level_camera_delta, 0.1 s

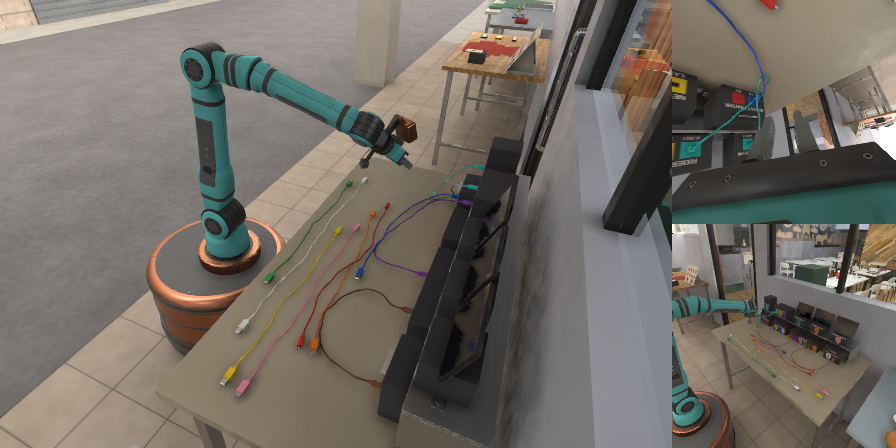R 236 617 1171, 63 68 38, -52 0 85, 27. Camera 783, 1 60 80, 100 -1 0

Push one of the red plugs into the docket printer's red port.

R476506481500477500500
